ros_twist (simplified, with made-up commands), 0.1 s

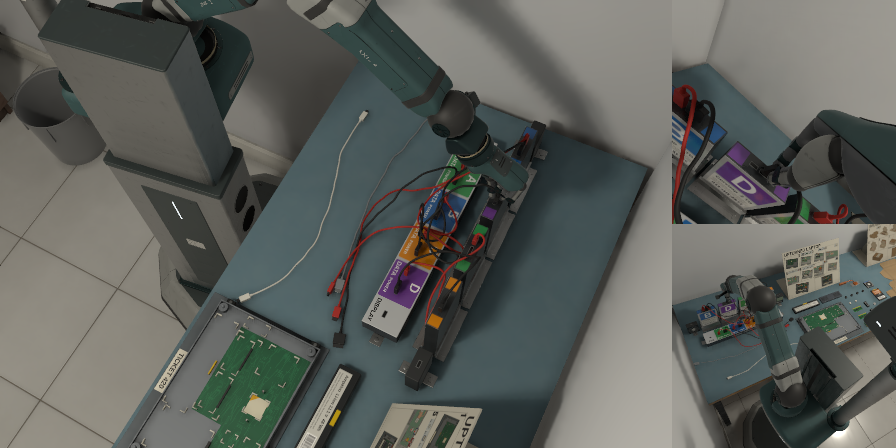R -17 -655 178, 0 4 -100, -14 -99 -4, 0, tips 13 37 126, 16 53 126, 7 46 63. Base. Camera -722 -698 1431, 39 22 -89, 35 -93 -7

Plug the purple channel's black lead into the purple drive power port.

twist: {linear: {x: 0.005, y: 0.009, z: -0.005}, angular: {x: 0.01, y: 0.05, z: 0.05}}
gripper: {position: 0.000}
thumb: {thumb_x: 0.000, thumb_y: 0.000, thumb_z: 0.000}
index: {index_x: 0.000, index_y: 0.000, index_z: 0.000}
middle: {middle_x: 0.000, middle_y: 0.000, middle_z: 0.000}
cmd_vel: {linear: {x: 0.000, y: 0.000}, angular: {z: 0.00}}
